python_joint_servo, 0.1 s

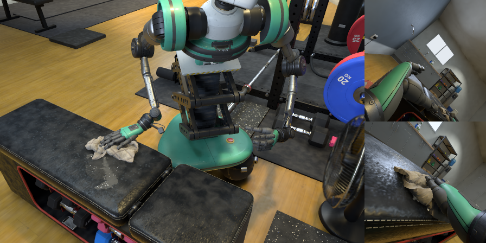R joints -35 15 2 112 -65 -63 121, 220 -447 422, 16 -43 -89, 30 -84 46, 29, tips 55 104 75, 27 143 96, 5 153 102, -18 145 97, -40 123 85. L joints 15 40 -39 85 -8 62 113, 389 76 568, -21 -96 17, -95 16 -29, 96, tips 15 12 123, 21 -106 124, 4 -106 125, -13 -107 122, -28 -104 102. Torso joints 57. Camera 1169 -402 1268, -78 19 -59, 23 97 1
right.servo_j([-0.605, 0.259, 0.029, 1.953, -1.143, -1.105, 2.111])
right.gripper.move(0.029)
right.move_thumb(0.055, 0.104, 0.075)
right.move_index(0.027, 0.143, 0.096)
right.move_middle(0.005, 0.153, 0.102)
right.move_ring(-0.018, 0.145, 0.097)
right.move_little(-0.040, 0.123, 0.085)
left.servo_j([0.266, 0.697, -0.673, 1.484, -0.134, 1.088, 1.977])
left.gripper.move(0.096)
left.move_thumb(0.015, 0.012, 0.123)
left.move_index(0.021, -0.106, 0.124)
left.move_middle(0.004, -0.106, 0.125)
left.move_ring(-0.013, -0.107, 0.122)
left.move_little(-0.028, -0.104, 0.102)
torso.move(0.057)

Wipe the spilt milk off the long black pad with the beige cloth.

right.servo_j([-0.595, 0.264, 0.032, 1.942, -1.131, -1.095, 2.106])
right.gripper.move(0.028)
right.move_thumb(0.056, 0.104, 0.075)
right.move_index(0.027, 0.142, 0.097)
right.move_middle(0.004, 0.152, 0.103)
right.move_ring(-0.017, 0.144, 0.098)
right.move_little(-0.040, 0.124, 0.084)
left.servo_j([0.267, 0.697, -0.673, 1.485, -0.135, 1.087, 1.977])
